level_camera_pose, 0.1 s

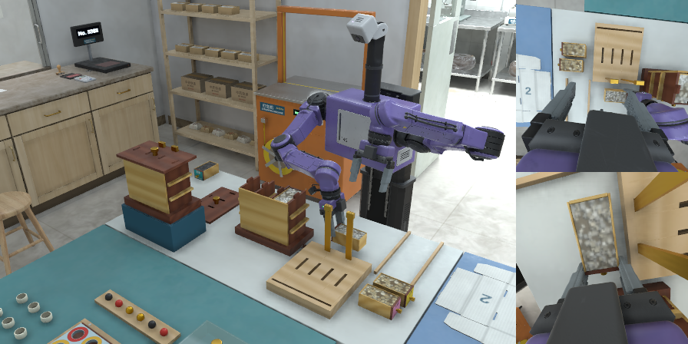R 245 936 1429, 16 98 -13, -62 0 -78, 56. L 311 684 1291, -23 95 -23, -72 0 69, 94. Base. Camera 1009, -1 44 90, 100 3 0
R561734607516598487438500422056 L578671573477595477428500569094 B500500500

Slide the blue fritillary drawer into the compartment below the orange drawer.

R561733611514598485427500432046
